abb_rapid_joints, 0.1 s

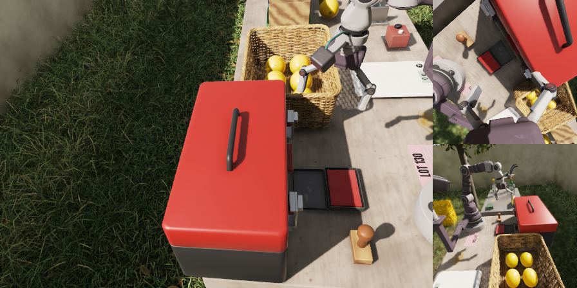R joints 22 12 6 82 -3 78 -84, 268 -74 256, 14 -1 -99, 94 -33 14, 92. Camera 356 408 636, 18 -69 -70, -98 -13 -13
MoveAbsJ [22.4,11.7,6.3,82.5,-2.9,78.0,-84.3], vmax, fine, tool0;
g_MoveTo 92.0;

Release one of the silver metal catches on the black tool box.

MoveAbsJ [31.5,13.9,2.0,94.9,-17.4,55.1,-66.1], vmax, fine, tool0;
